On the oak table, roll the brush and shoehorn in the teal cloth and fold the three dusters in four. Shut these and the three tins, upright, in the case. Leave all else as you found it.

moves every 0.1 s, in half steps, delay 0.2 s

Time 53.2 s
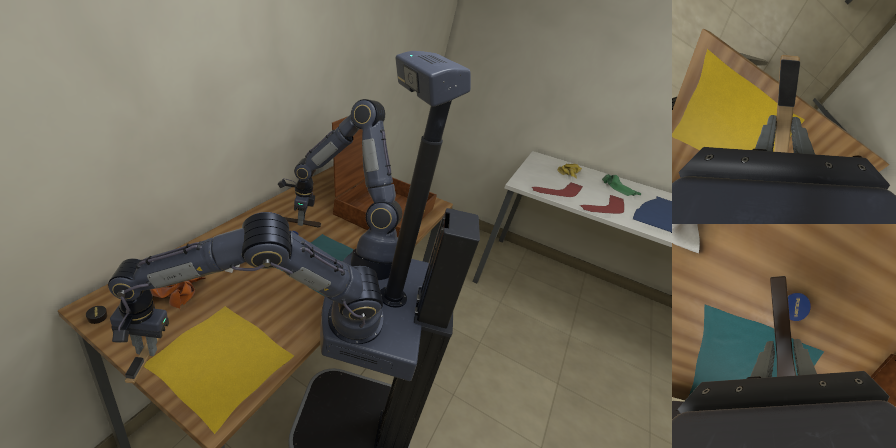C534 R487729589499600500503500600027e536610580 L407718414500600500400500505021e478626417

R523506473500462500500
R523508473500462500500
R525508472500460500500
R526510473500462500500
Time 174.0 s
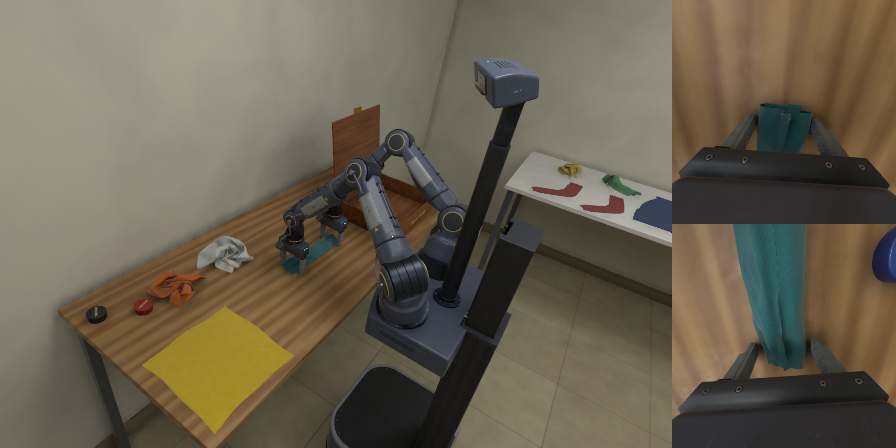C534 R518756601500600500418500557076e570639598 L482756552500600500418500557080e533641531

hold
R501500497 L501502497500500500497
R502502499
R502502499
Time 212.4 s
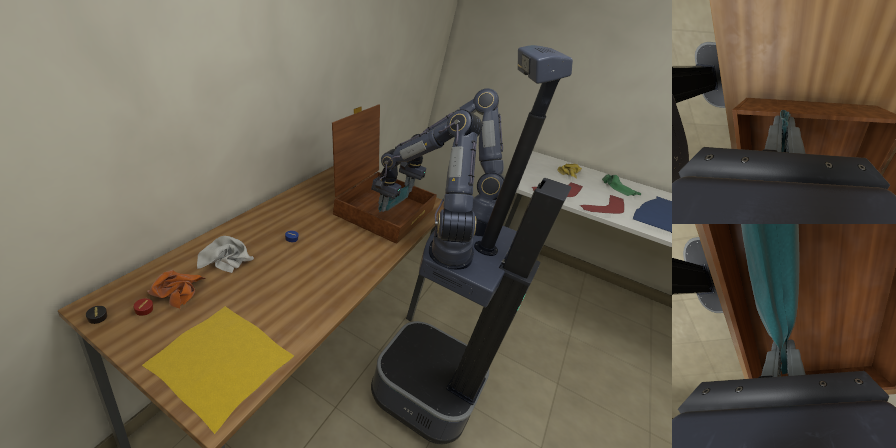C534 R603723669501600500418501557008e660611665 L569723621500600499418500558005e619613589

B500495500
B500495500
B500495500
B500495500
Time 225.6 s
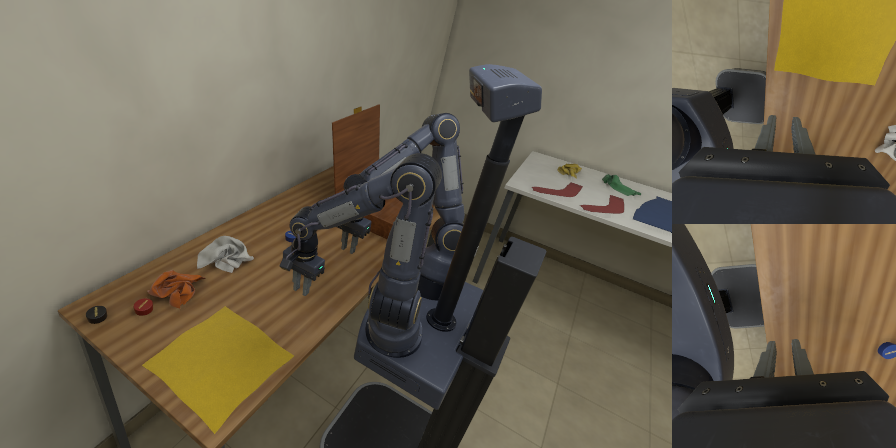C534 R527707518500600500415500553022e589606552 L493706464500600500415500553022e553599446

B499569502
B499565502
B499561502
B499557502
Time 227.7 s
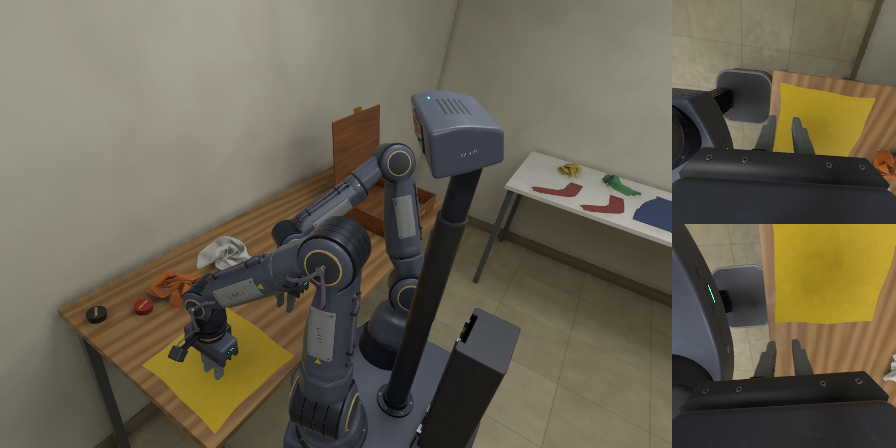C534 R486706450500600500414500552022e544606482 L453706396500600500414500552022e510599376

R512550497 L501550495
R514560496500502500500 L501560495500502500500
R513564495500504500500 L501564495501504502500
R511566496 L501566495501504502500e447516540
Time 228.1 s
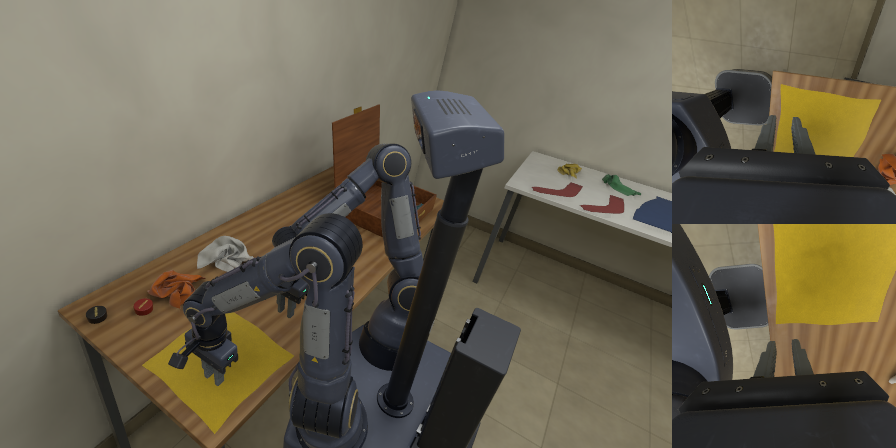C534 R487713450500600500415500552022e541607481 L453713395501600500415501552022e506599378

R511566496500502500500 L502566496
R510564497500504500500 L502564496500502500500
R508566498 L502564496501504502500
R505564497501502502500 L501564497
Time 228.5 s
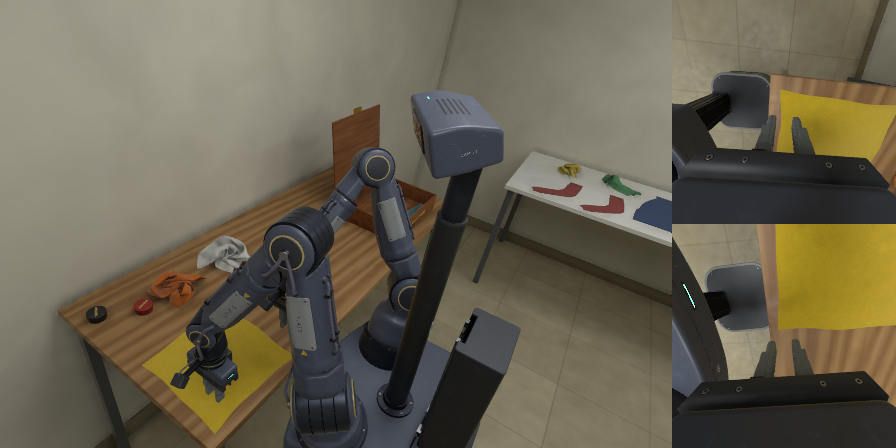C534 R489729449501600500416500554022e529612479 L453729394500600500416501554022e491604389

R506564499501502502500 L503564498500502500500
R503564498500504500500 L503564498500504500500
R504562500 L502560499
R502554499 L502552499
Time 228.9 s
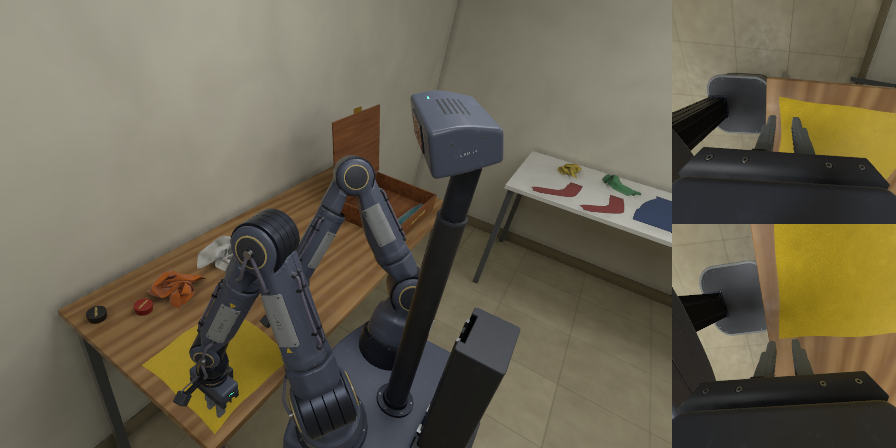C534 R490741449500600500417500556022e520616476 L453741394500600500417500556022e480609392

R502540499 L503542501
R503528501 L503528501
R503514501 L503514501
hold
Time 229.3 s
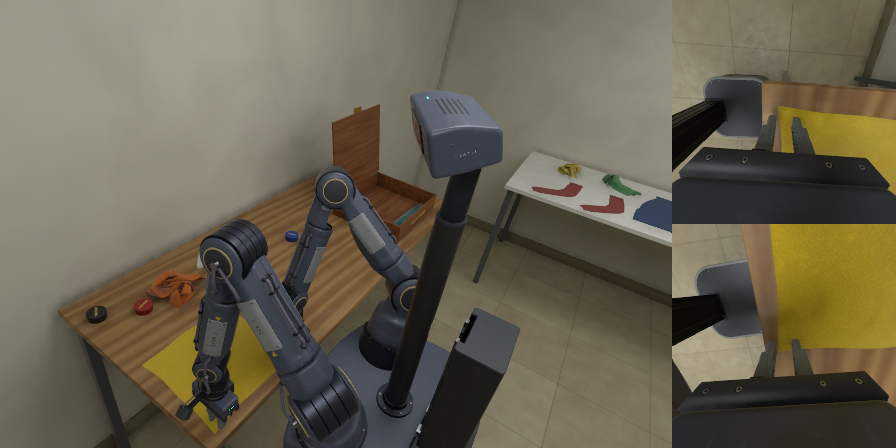C534 R490753449501600500418501557022e511622471 L453753394500600500418500557022e467617394

hold
hold
R503500501
R503502501 L500500500
R503504501 L502502499
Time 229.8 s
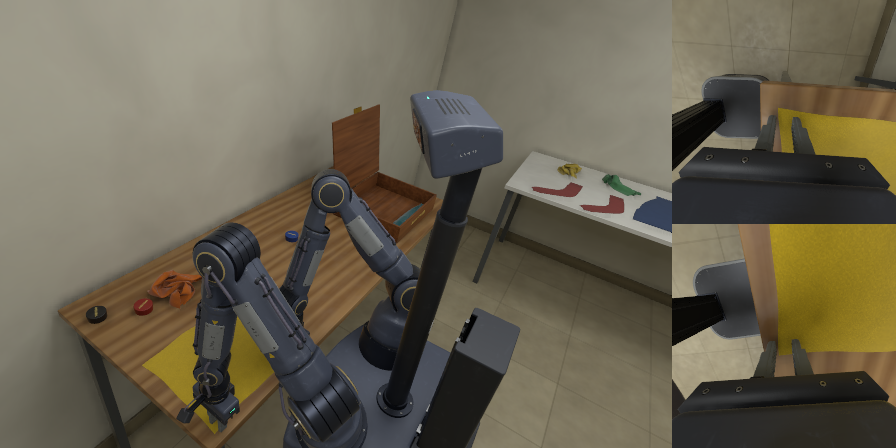C534 R490755449501600500418500557022e509623469 L453755394500600500418500557022e465619394

R502504499 L502504499
R500504500498500501494 L500504500500500500494
hold
R499504503 L499502503
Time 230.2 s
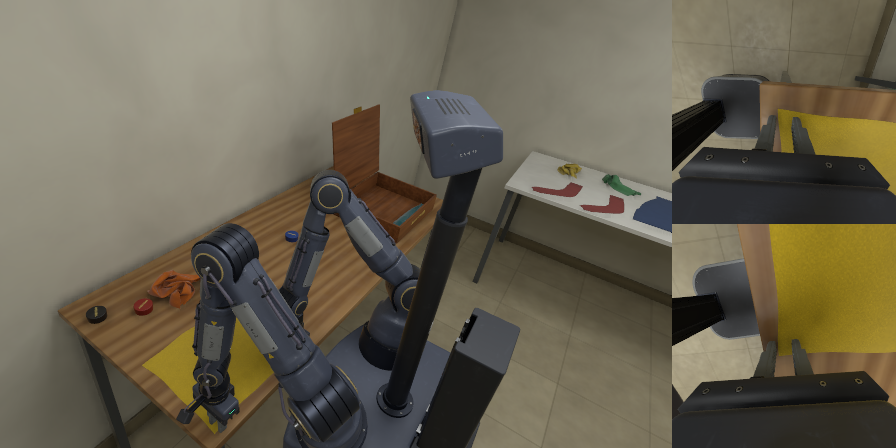C534 R490756449500600500418500557022e508624469 L453756394500600500418500557022e464620394

R498504504 L498502504
R498502504500500500494 L495502503
R498502504 L497502502500500500494
R497504502500500500497 L497502502
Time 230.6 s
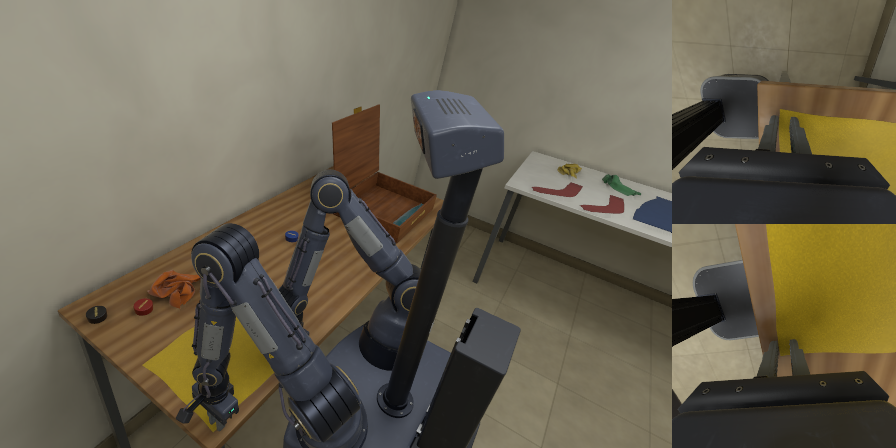C534 R490756449500600500418500557011e508624470 L452756394500600500418500557016e464620394

R497502502 L499502503500500500497
R498502501500500500497
L500502500500500500497
hold
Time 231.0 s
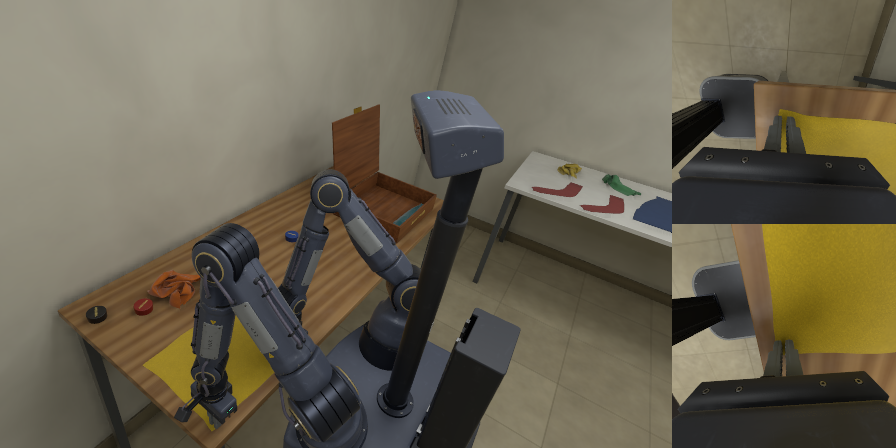C534 R489756450500600500418500557000e508624471 L451756395500600500418500557006e464620394

hold
hold
R501504502
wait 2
R501500502501500502532 L502498499500498500532
R501494502 L502494499
R500490500504500502500 L503490501501500502500
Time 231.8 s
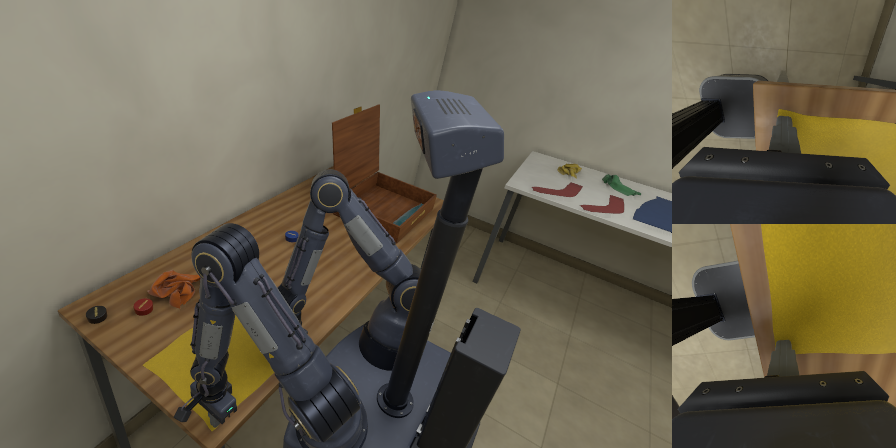C534 R489756450500600500418500557000e508624471 L451756395500600500418500557000e464620394

R502488499 L503488501
R502492499502500503500 L500492500502500503500
R503496501502500503500 L499496503502498503500
R503498501503500505500 L499498503502498503500
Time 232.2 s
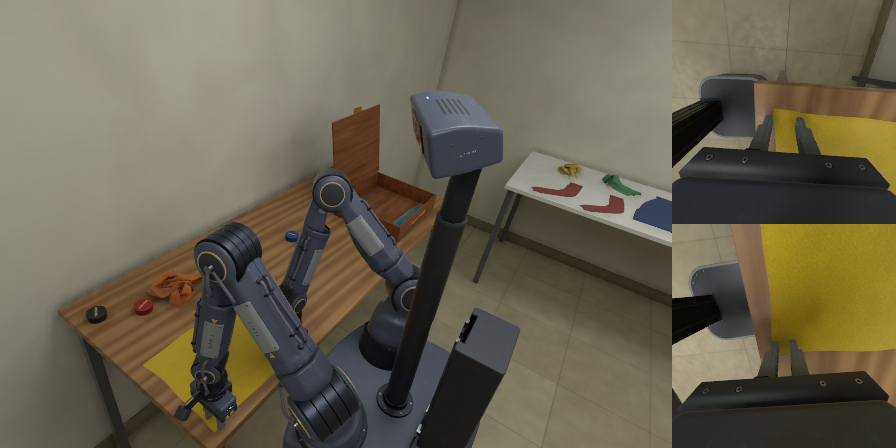C534 R489754450499600501418498557022e510623469 L451754395499600501418499557032e465618394

L498498501503500505500
R502502499501500502500 L500502500
R502506499 L501506502
R502508499 L501506502
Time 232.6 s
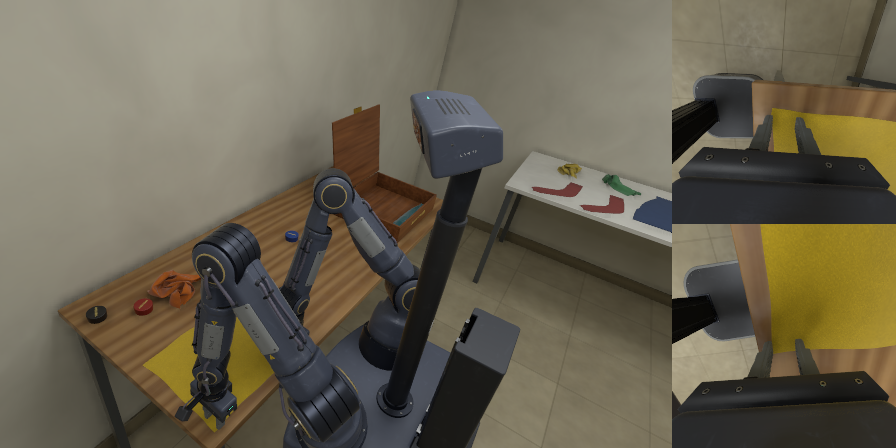C534 R489754450496600503418495557032e510621465 L450754395496600503418495556032e465618391

R501506502 L502506499
R503504501
hold
hold
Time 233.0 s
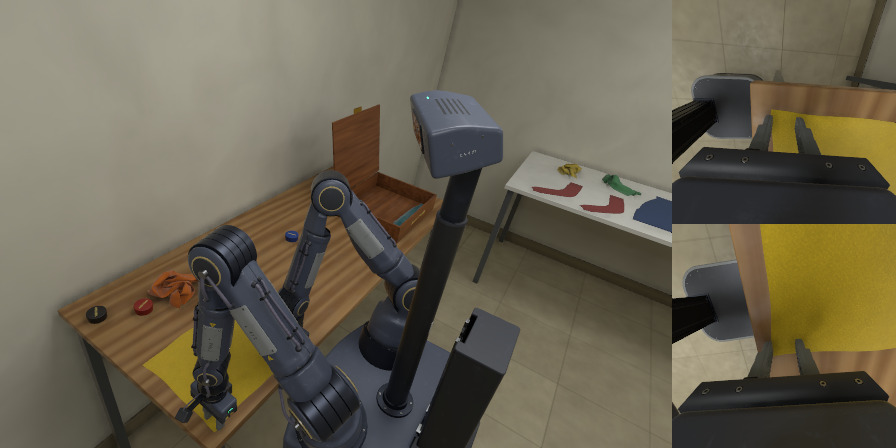C534 R489756450496600503418495557032e509622464 L450756395496600503418495556032e463619391

hold
L503500501
R500502500 L503502501
R500504500 L502504499
R502504499
R501506502501500502496 L501504502500500500496
R499504503
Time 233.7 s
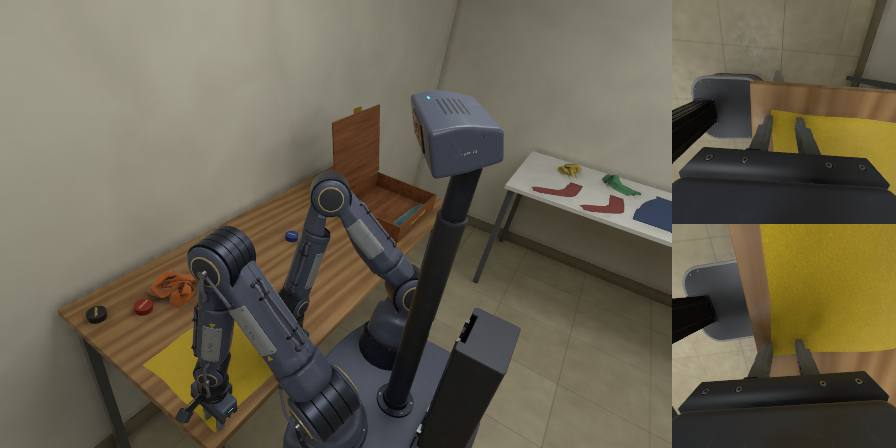C534 R489756450496600503418495557032e509623464 L450756395496600503418495557032e463620391

R498504501500500500494 L499504503500500500494
R497504502 L498502504
R498504504501500502494 L496502505
R498502504 L497502502501500502494
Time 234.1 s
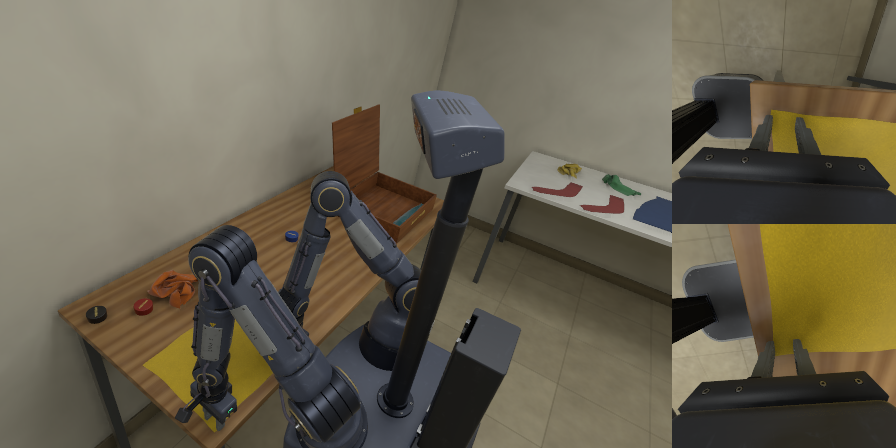C534 R488756450496600503418495557026e509623464 L450756396496600502418496557027e463620392

R498502504500500500494 L497502502
R498504504 L497500502501500502494
R498502504501500502495 L498500504
L499502503500500500495
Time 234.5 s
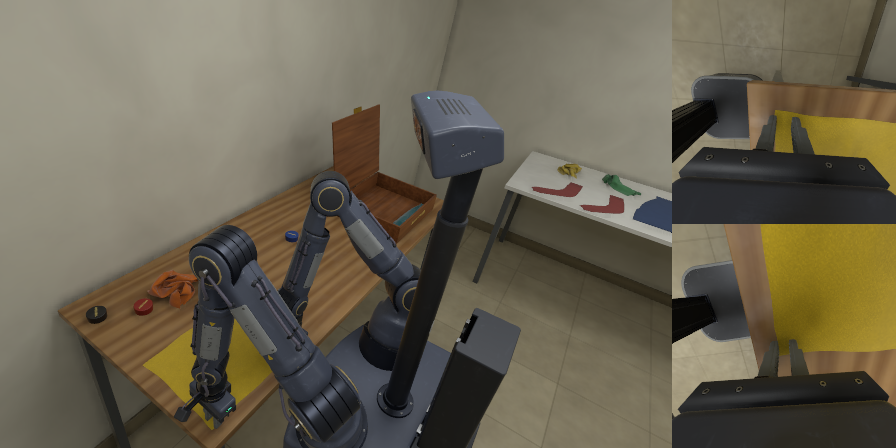C534 R487756450496600503418495557014e508623465 L449756396496600502418495557015e463620393

R499502503502500499497 L497502502
R499504503 L497502502500500500497
R498504504500500500497 L497502502
L498502504501500502497
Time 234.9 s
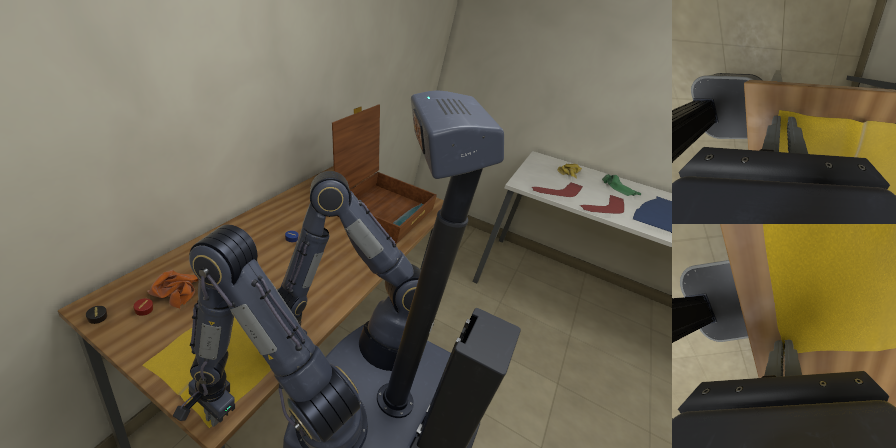C534 R487756451496600503418495557003e508623465 L449756397496600502418496557004e463620393

R499502503
R499502503
hold
R500504500
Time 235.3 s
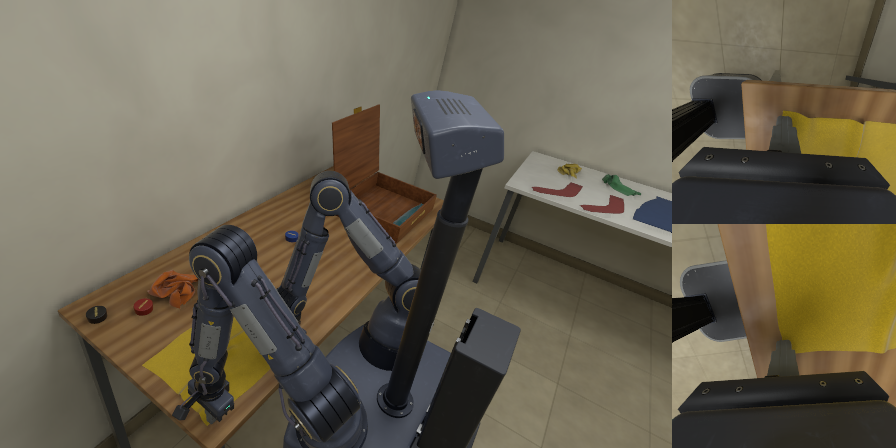C534 R486756451496600503418495557000e508623466 L448756397496600503418495557000e463620393

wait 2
R500498500500500500540 L500496500499500498540
R500492500499500498540 L499490503499500498540
R498488501496500498540 L499486505498500497540
R496486505495500496540 L499484505498500497540
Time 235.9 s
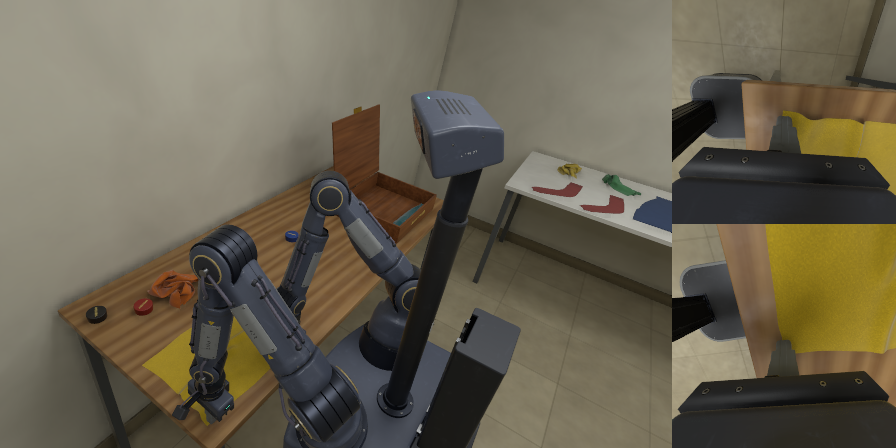C534 R486756451496600503418495557000e508623467 L448756397496600502418496557000e464620393

R491486508498500497540 L493486508498500497531
R485490511499500498500 L486490513
R481494511499500498500 L482494513499500498500
R481496511 L483494515
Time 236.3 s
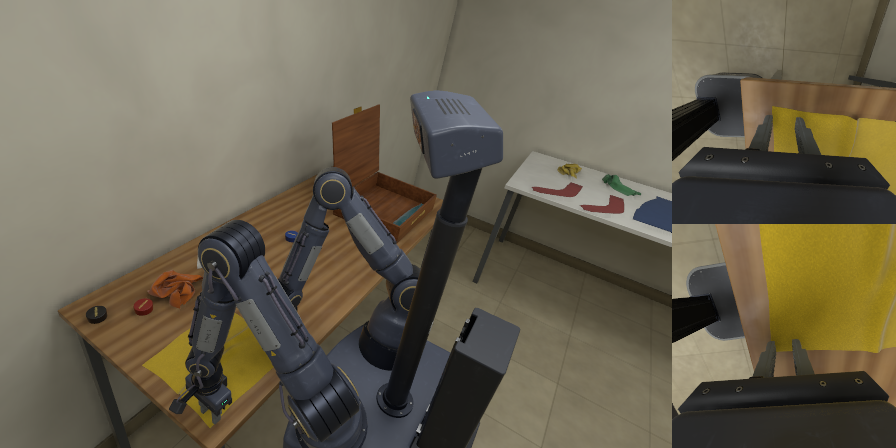C534 R485753452499600501418498557030e510623473 L447753398499600501418498557039e467618396

R487498510 L488496511
R493500504 L494500506
R498508501 L499508503
R502514499 L501514502
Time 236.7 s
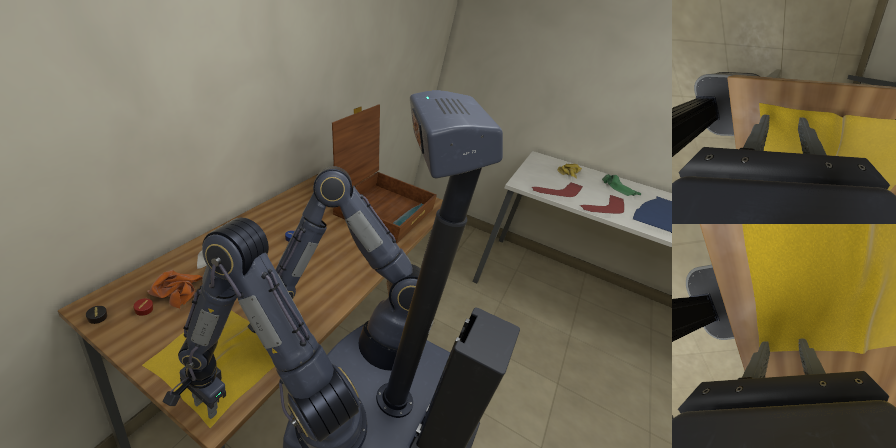C534 R481752455500600501418499557042e510625478 L443752401500600501418499557041e468619398

R503514501 L503516501
R503512501 L503512501
L502506499
R502502499 L502500499500500500500
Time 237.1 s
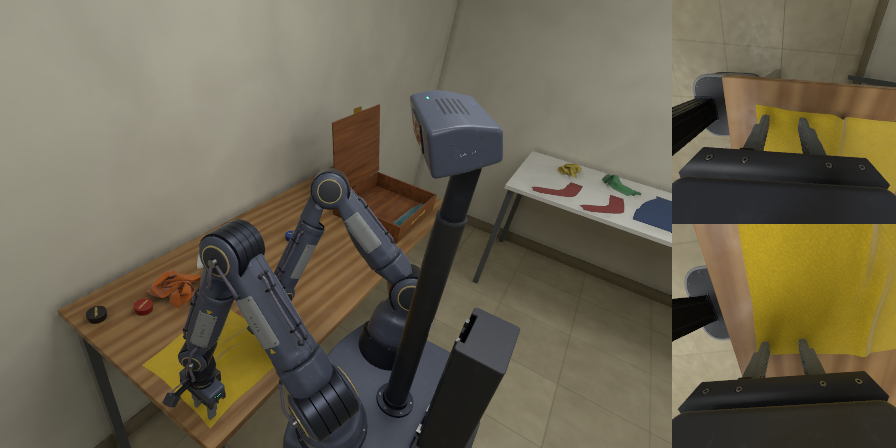C534 R480755455500600501418499557042e509626477 L443755402500600501418499557041e466621399

hold
hold
L500500500
R503502501 L500502500
R503504501 L502504499
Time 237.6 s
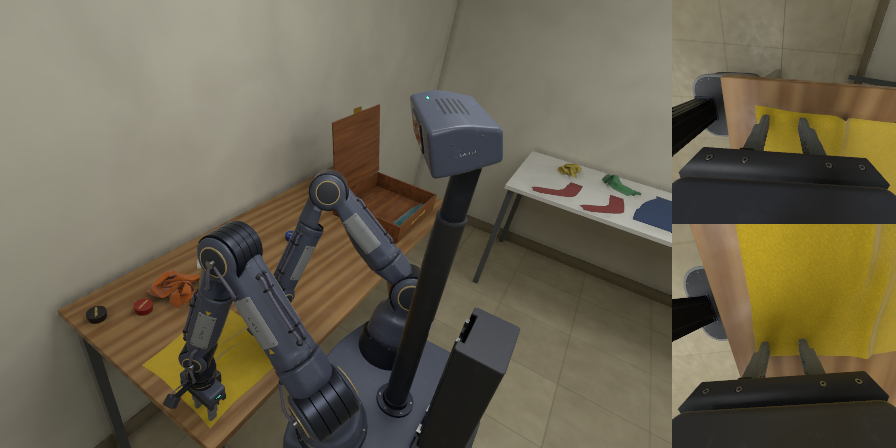C534 R480756455499600501418499557042e508627477 L443755402500600500418500557041e465621399

R503506501499500498500 L503504501
L503504501
hold
R503504501500500500496 L503504501500500500496
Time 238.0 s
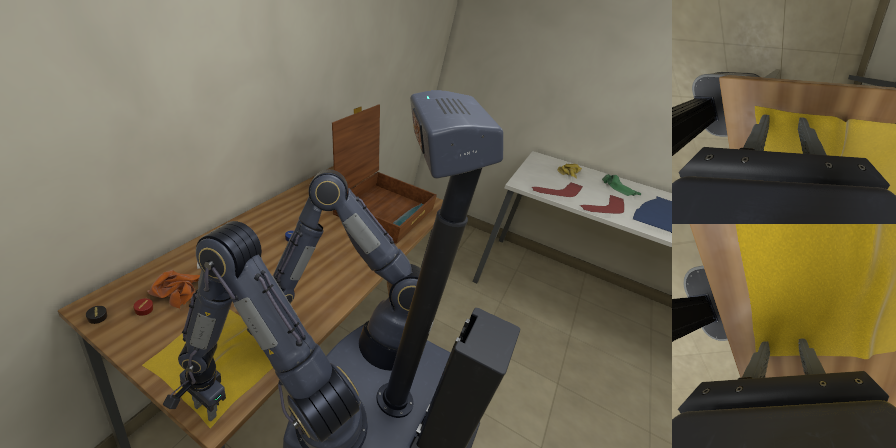C534 R480756455500600500418500557042e508627478 L443756402500600500418500557041e464622399

R501504502
R501504502500500500494 L501504502500500500494
R498504501500500500495 L499504503
R498504501500500500494
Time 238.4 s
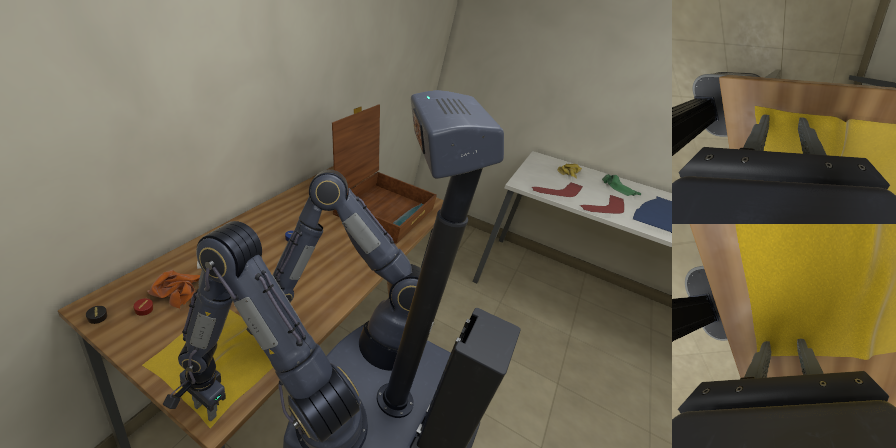C534 R480756455500600500418500557036e508628478 L443756402500600500418500557041e464622399

R498504501500500500495 L498502501500500500494
R499504503500500500494
R499504503 L498504501500500500494
R499504503501500502494
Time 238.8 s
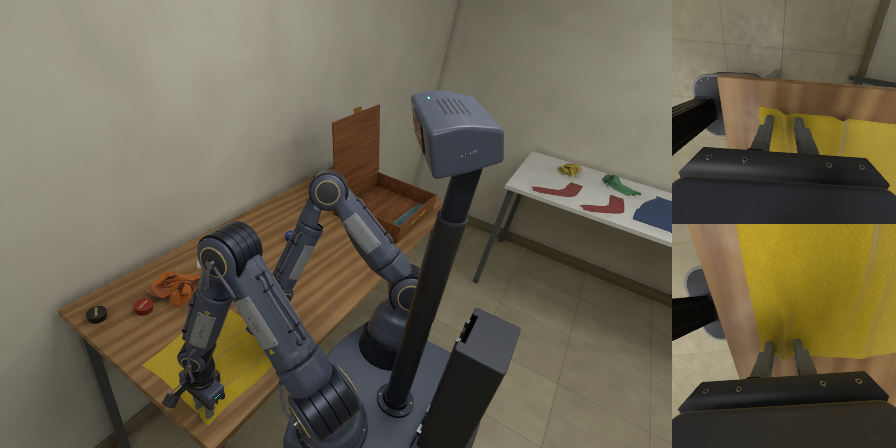C534 R480756455500600500418500557024e508628478 L442756402500600500418500557030e464622400

L499504503500500500495
R498504501500500500495
R497504502 L499504503501502502495
R498504504498500501496
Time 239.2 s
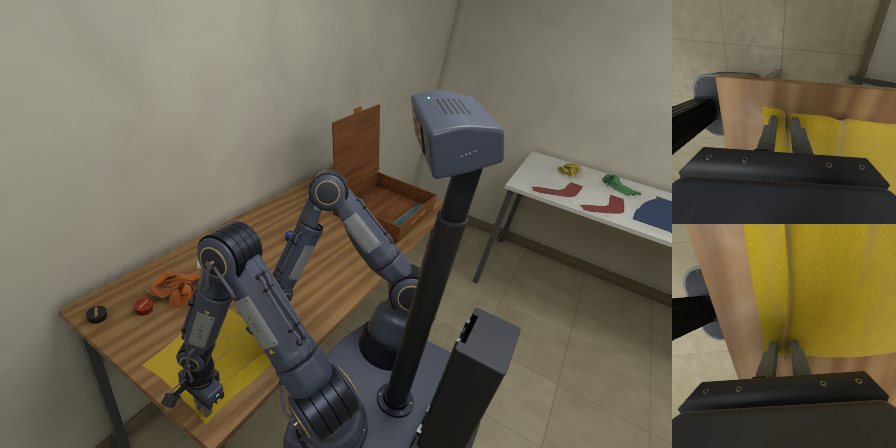C534 R479756456500600500418500557013e508628478 L442756403500600500417500556019e464622400

L498504501500500500496
R499504503500502500497 L497504502
L497502502500500500497
R498504501500500500497 L498504501
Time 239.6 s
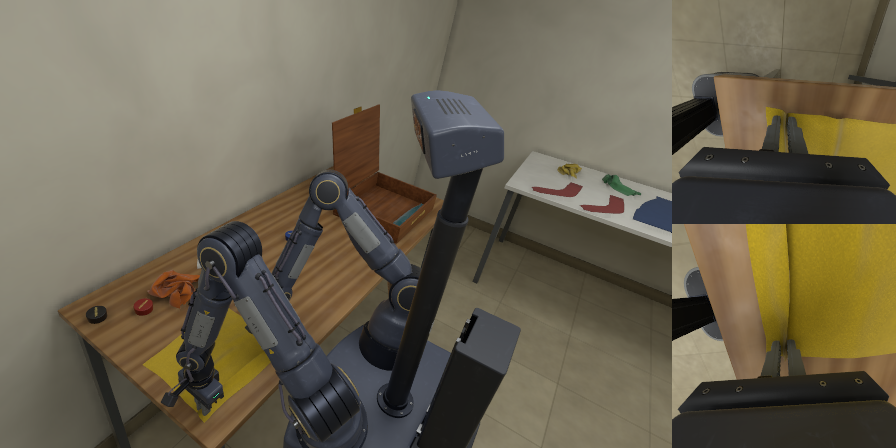C534 R479756456500600500417500557004e508628479 L441756403500600500418500557010e464622400

R497504502 L500504500500500500497
L498504501
hold
hold
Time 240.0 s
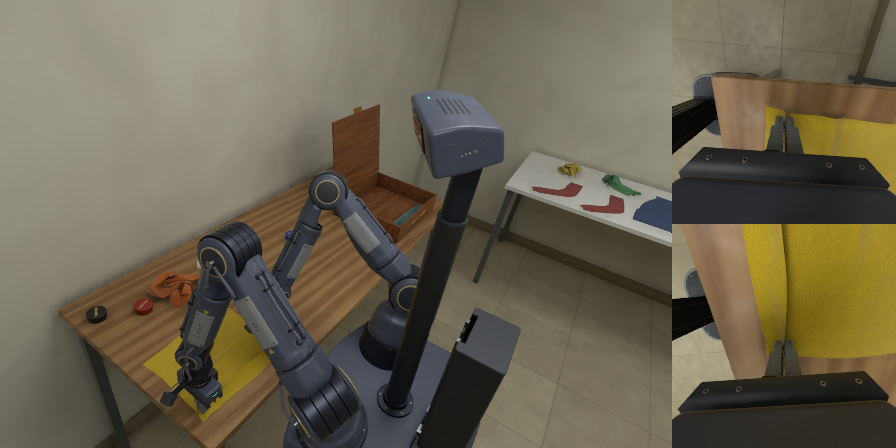C534 R478756456500600500418500557002e508628480 L441756403500600500418500557002e464623400

R501506502501500502504
L501504502501500502504
hold
hold
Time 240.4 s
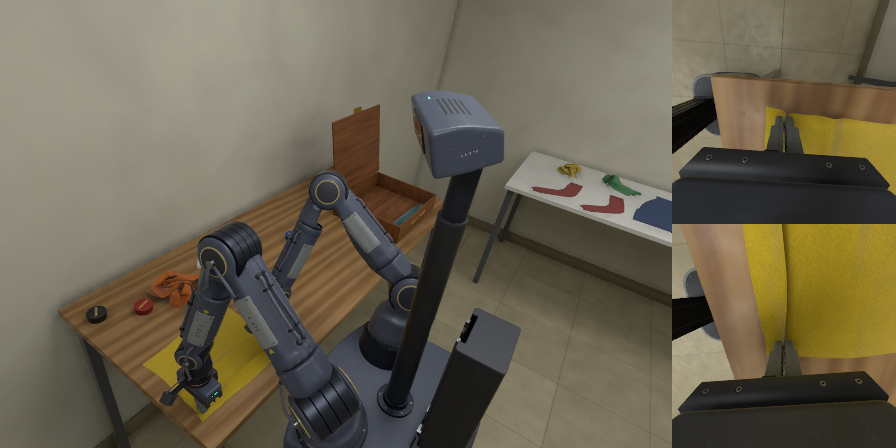C534 R478756456500600500418500557002e508628479 L441756403500600500418500557002e464623400

L502504499
hold
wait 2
R499494503 L501492502
R496482505 L499480503
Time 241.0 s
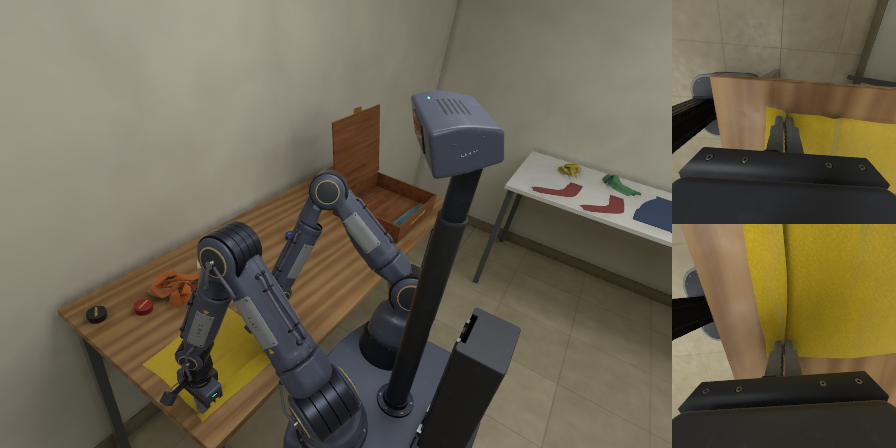C534 R478756456500600500418500557003e508628479 L441756403500600500418500557003e464623400

R494468506500502500500 L496468505
R492458507 L492460507499500498500
R487458510498500497500 L487458510496502498500
R484462512497500495500 L485460514495502496500
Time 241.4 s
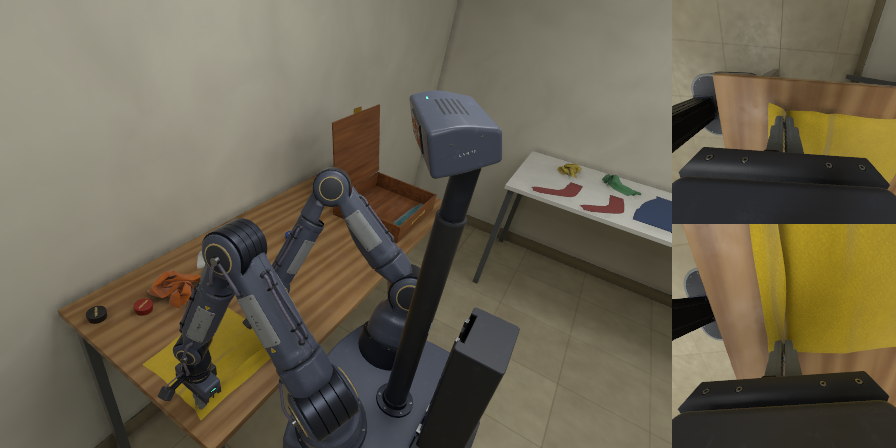C534 R477750458500600500418500557002e512625482 L439750405500600500418500557003e468619400

R480466514496500493500 L480464517494500494500
R475468517495500491500 L475468517495500491500
R473470521495500491500 L473472521495500491500
R471478522493500492500 L473478521493500492500e498514524
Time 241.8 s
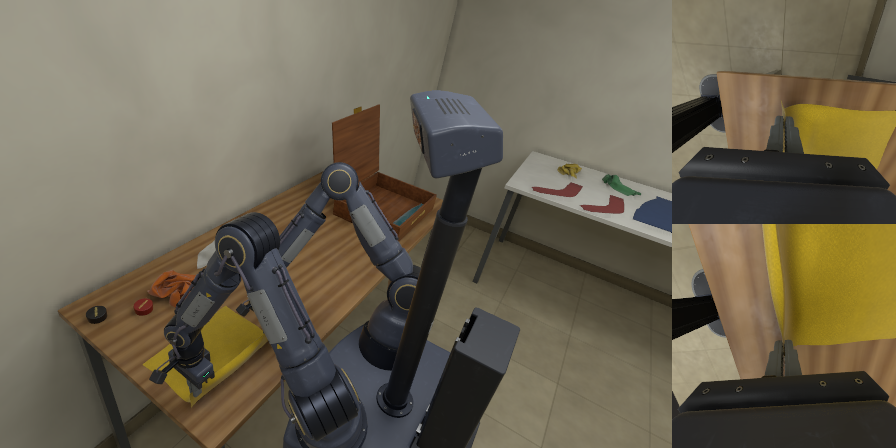C534 R473743460504600498418504557002e515625486 L435743407504600497418505557003e472617401

R470484520492500491500 L471484522493500492500e492522530
R469488523494500490500 L469488523494500490500
R469490523494500490500 L469492523493500488500
R467492524491500489500 L467492524493500488500
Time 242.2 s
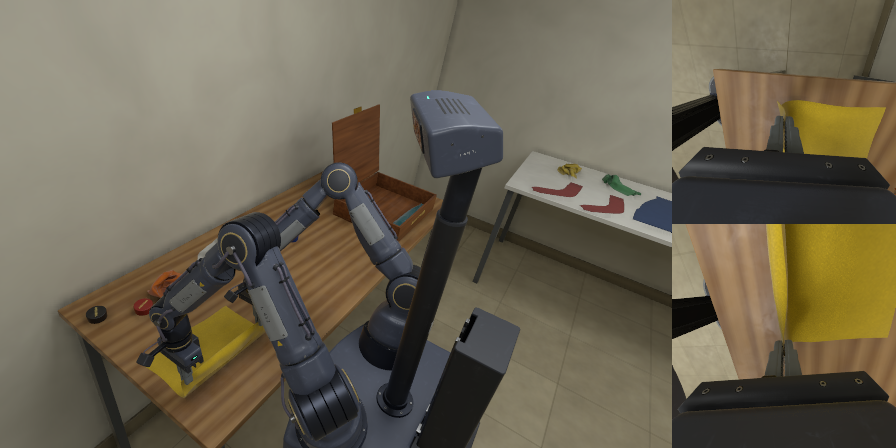C534 R465739466512599492419514557002e514629492 L428739413511599492419514557003e471621407

R467496524491500489500 L467494524492500491500
R469498523494500490500 L469496523492500491500
R469502523494500490500 L469502523493500488500
R469508523491500489500 L469508523493500488500
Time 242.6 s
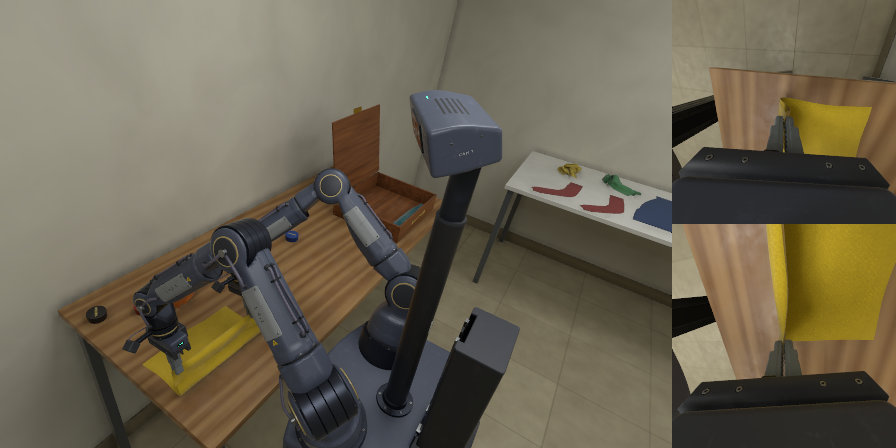C534 R458738471520597487420524555002e509636495 L421737418519597486420524556003e466628411

R468514521491500489500 L468516521491500489500
R470520520493500488500 L471520522491500489500
R474522520493502488500 L473522521493500488500e464570521
R476524519493500488500 L475524517493500488500e466572517
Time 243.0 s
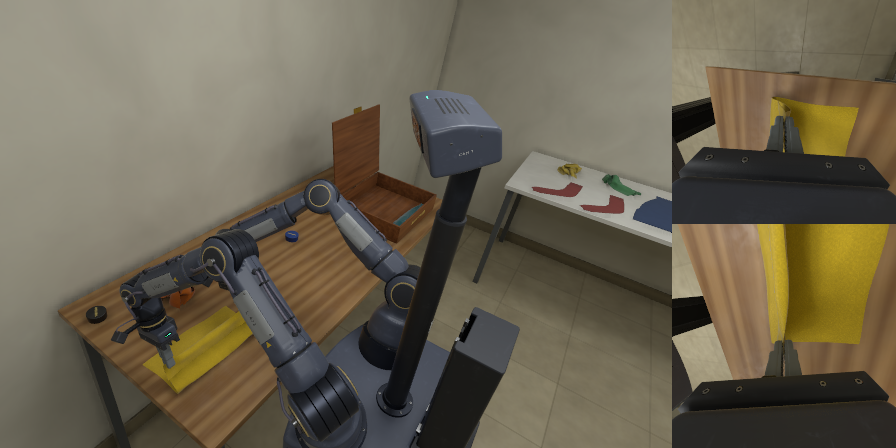C534 R452740475527594481422533554002e505644496 L415740422527594480423533554003e460636414

R478526518491500489500 L479526515493500488500
R479530515491500489500 L480530514492498491500
R484530512494500490500 L484530512492498491500
R487530510495500491500 L488530511495500491500
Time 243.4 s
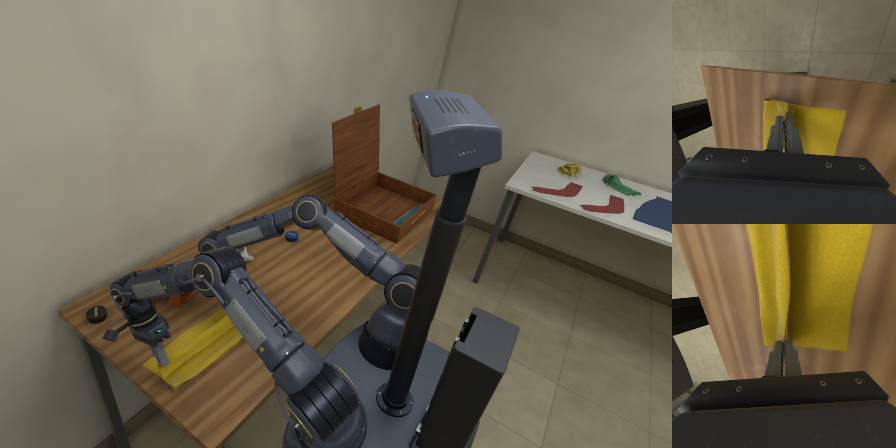C534 R446746480536590474426544551002e496661495 L408746427536590475426544551003e452654418

R492524507496500493500 L491524508496500493500
R496516505497500495500 L495516503497500495500
R498508501 L500508500
R502502499
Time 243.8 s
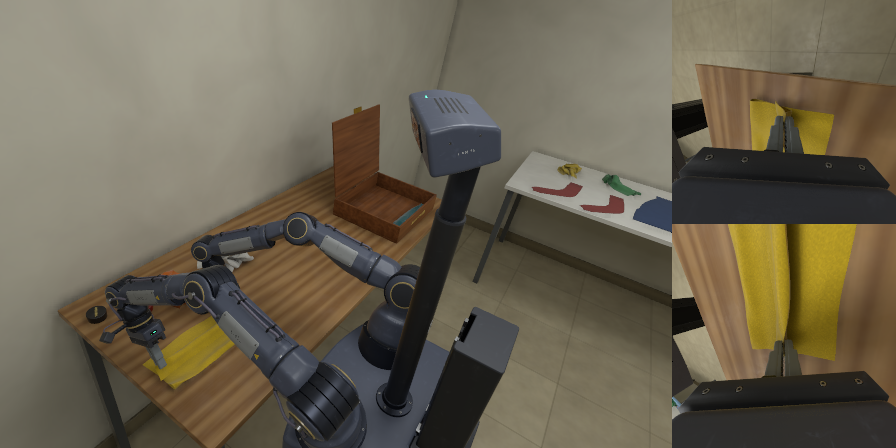C534 R443751482541587472429550550002e493670492 L406751429541587472429550549003e448664418

hold
L502498499
hold
R503500501500500500523 L502500499500500500523
hold
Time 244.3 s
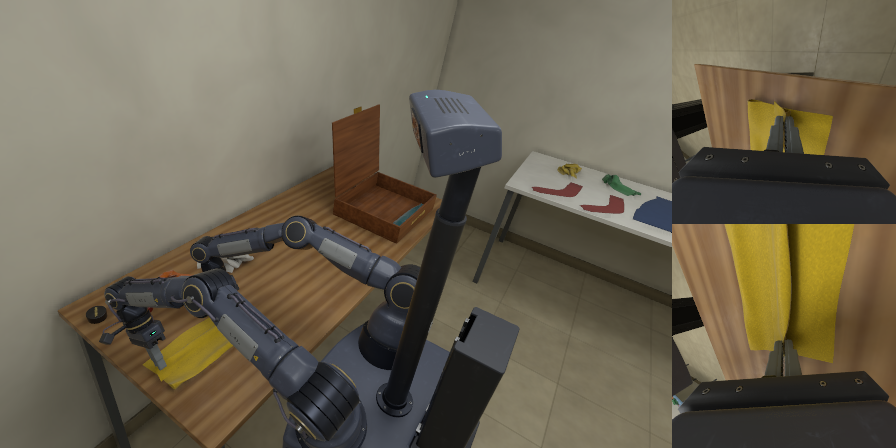C534 R443752482541587472429550550002e492672491 L406752429541587471429550549003e447667418

R503498498
R503498498
hold
hold
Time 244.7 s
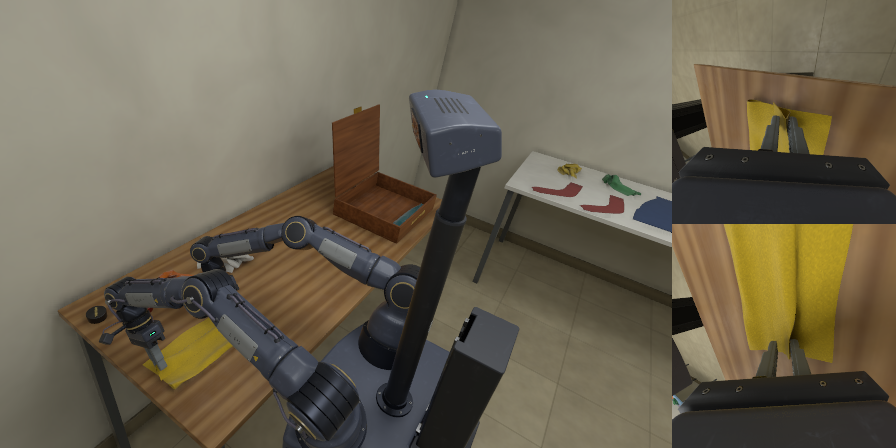C534 R443752482541586472429550550025e492672491 L406752429541587471429550549025e447667418

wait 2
R496484505502500503509 L498484504502500503509
R489470509504500507500 L491468508504500507500
R485456511507500512500 L485454511506500510500
R485448511509500516518 L486448513508500514513
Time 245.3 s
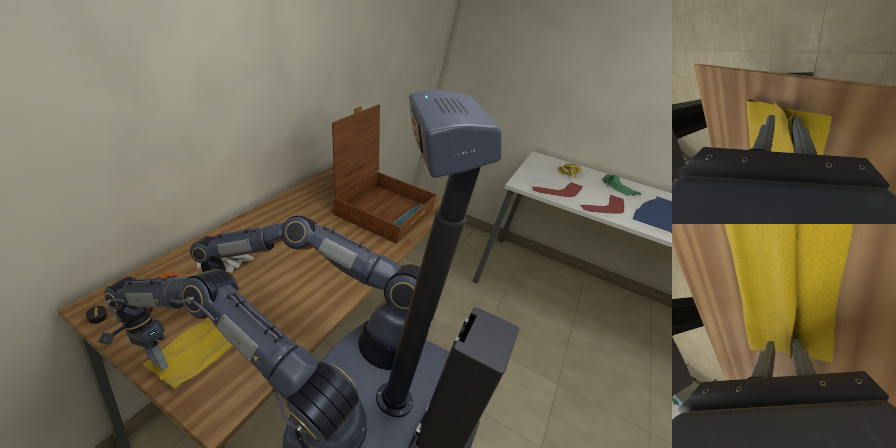C534 R442750482540587472428549550025e492670491 L405750429540587472428549550026e448665417

R491448508511500515500 L491450508512500516500
R496454505512500516500 L496452505513500518500
R498458501513500518500 L498456501512500516500
R500460500510500517500 L501460502512500516500e529446497
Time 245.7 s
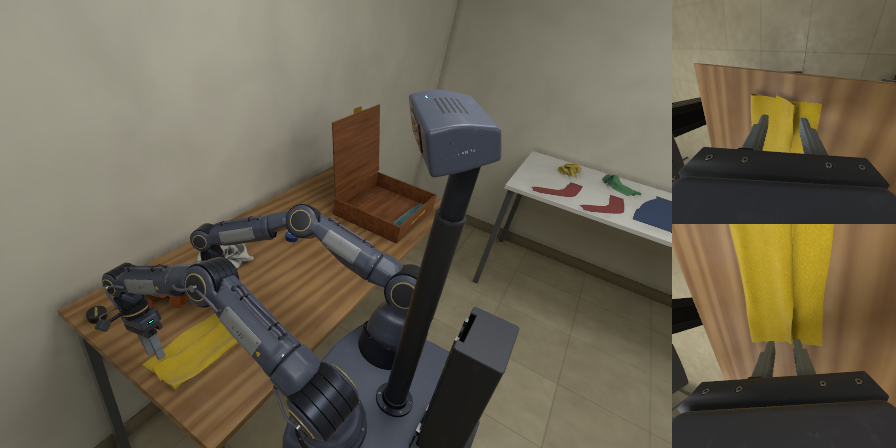C534 R439740484531593479424538553025e496658493 L402740431531593479424537553044e452652416

R502464499510500517500 L500466500510500517500
R503472498509500516500 L502470499509500516500
R503480498509500511500 L503478498507500512500
R503486498507500508500 L503486498505500509500
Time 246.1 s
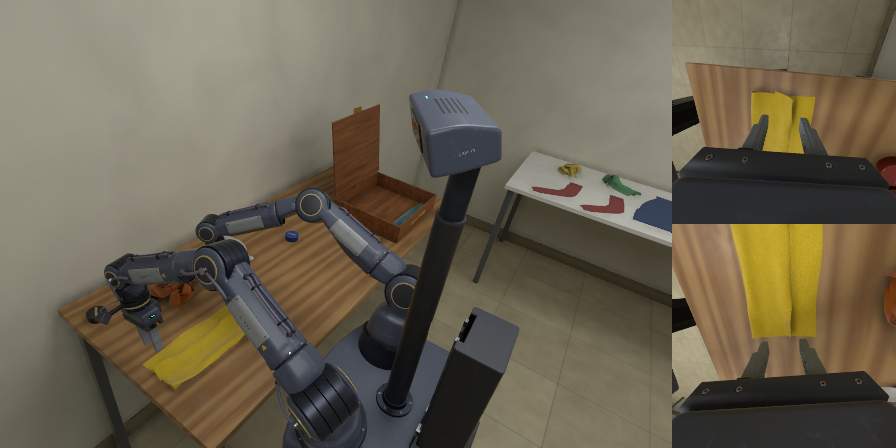C534 R439733485519597487420523556043e502646494 L402733432519597486420523555044e458640415

L503494498
hold
hold
R502498499
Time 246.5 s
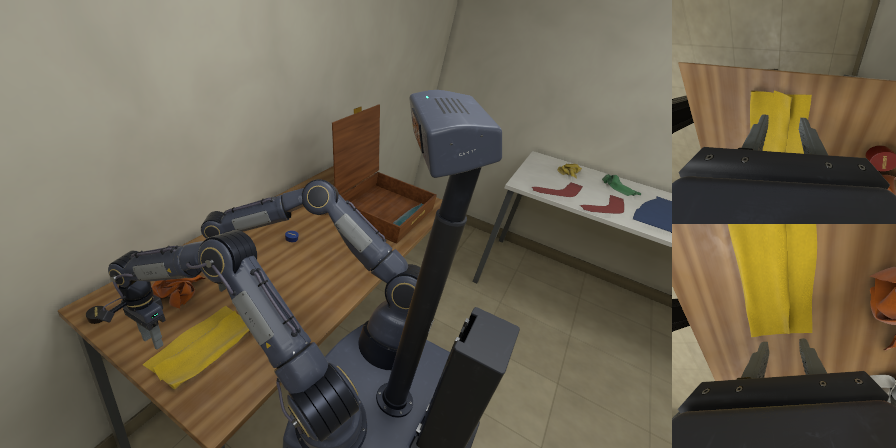C534 R439730484514599490419517556043e504643493 L402730431514598489419518556044e460637414

R502500499500500500494 L503500501501500502494
R498508504502500503500 L498508504504500502500
R492520507504500507500 L491520505506500506500
R487534510505500509500 L488534507506500510500
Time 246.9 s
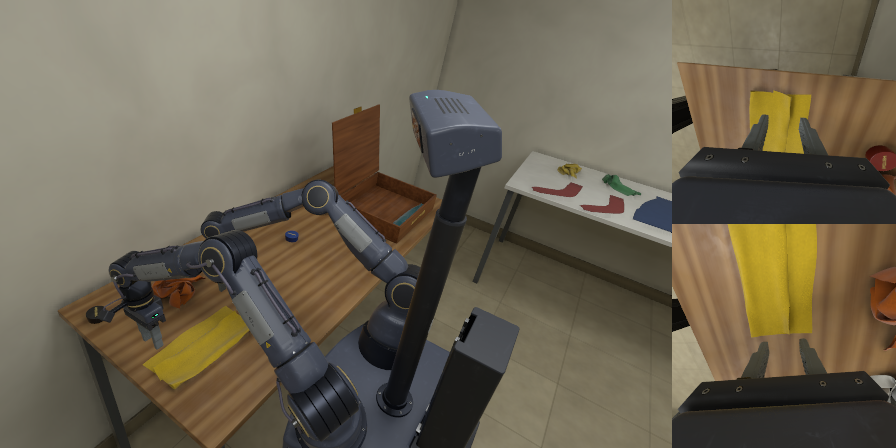C534 R439731484514599490419517556043e504643493 L402731432514599490419517556044e460636414

R485544511507500512500 L487542510507500512497
R488546511508500514500 L487546510510500513500
R491546508510498513500 L490546506510500513500
R494546506509500511500 L495548503509500511500
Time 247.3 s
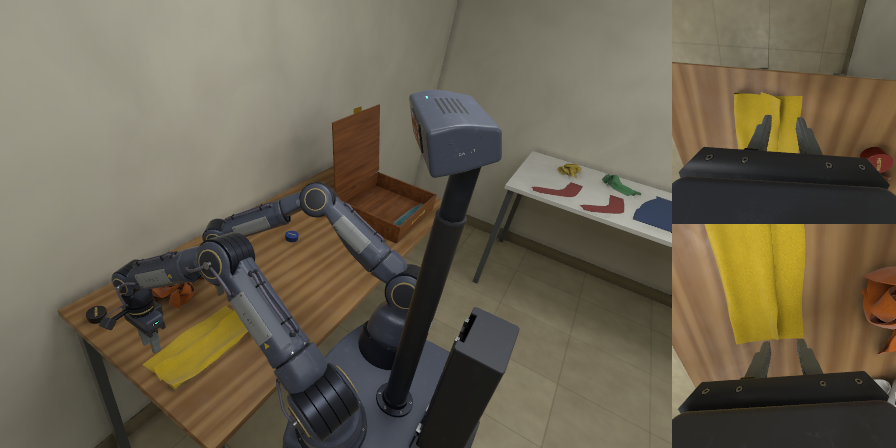C534 R436739487507600495418509557037e502645493 L399738434507600495418509557035e459638414

R497546502505500509500 L498546501507500508500
R500544500503500505497 L502544499503500505500
R503540498501500502500 L504538500e494526513
R505530497 L505530497
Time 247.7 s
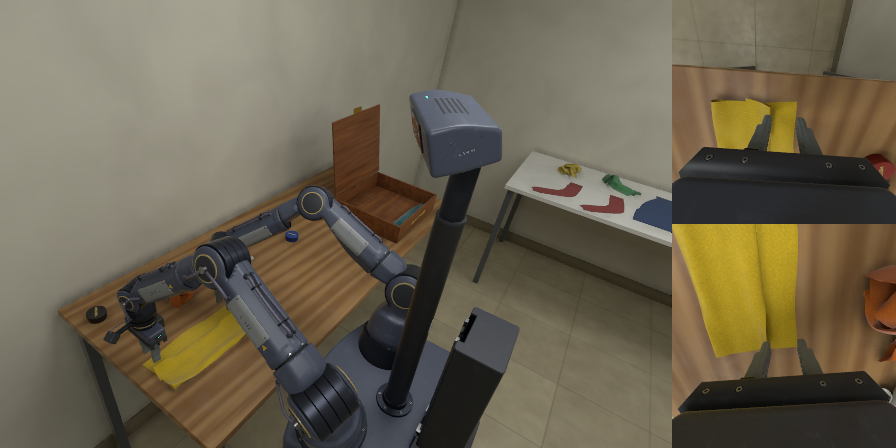C534 R434750488500600500418500557037e500649493 L398750434500600500418500557035e456642414

R506520499 L505520497
L505512497
R502502499 L502504499
hold
